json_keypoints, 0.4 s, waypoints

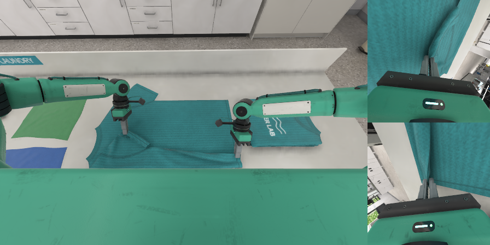R 336 -234 835, -62 0 -79, 79 1 -62, 5. L 449 279 831, -62 0 -79, -79 -1 62, 3. Base. Head 0 60. Camera 122 0 1491, 50 0 -87, 0 -100 0
{"right": {"points": [410.0, -234.1, 929.2, 326.3, -234.5, 842.3, 346.2, -234.3, 826.8]}, "left": {"points": [522.9, 278.5, 926.0, 439.7, 278.4, 838.7, 458.2, 278.7, 824.2]}, "base": [0.0, 0.0, 0.000], "head": [0.001, 1.049]}

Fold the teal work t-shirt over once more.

{"right": {"points": [415.3, -233.3, 929.7, 323.2, -234.6, 849.3, 359.7, -234.0, 820.9]}, "left": {"points": [529.6, 279.5, 927.0, 437.7, 278.6, 846.6, 473.4, 278.9, 818.5]}, "base": [0.2, 0.0, 0.000], "head": [0.001, 1.046]}
